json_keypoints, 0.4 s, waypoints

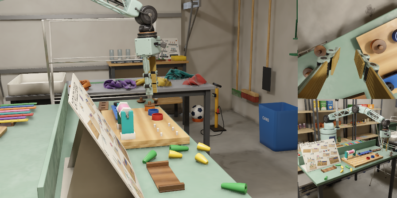R 1104 191 106, 6 -1 -100, -57 -82 -3, 44. Base. Camera 782 -1412 396, 18 96 -20, 98 -19 -2
{"arm": {"points": [1097.2, 191.9, 225.5, 1122.2, 217.2, 106.5, 1086.2, 164.7, 104.8]}, "base": [0.0, 0.0, 0.000]}

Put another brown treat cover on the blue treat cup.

{"arm": {"points": [1116.0, 277.1, 224.7, 1133.5, 309.1, 106.0, 1129.2, 245.5, 105.3]}}
